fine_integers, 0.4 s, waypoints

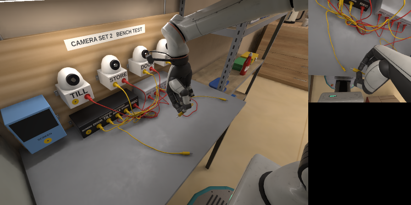R 451 19 954, -71 23 -66, 57 -36 -74, 0, tips 25 52 154, 26 78 156, 9 64 89, -14 61 79, -31 59 72. Base. Camera 240 401 1344, 55 -55 -63, -71 -71 0
45096,1852,95364,-20613,-12474,7043,0,2501,5218,15412,2612,7762,15646,949,6412,8853,-1408,6122,7921,-3135,5924,7172,0,0,0

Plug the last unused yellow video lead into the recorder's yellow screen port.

46567,13052,94483,-25370,-10518,7361,0,2796,7683,13997,3154,5455,14122,952,6401,8796,-1424,6141,7912,-3072,5974,7152,5,4,0
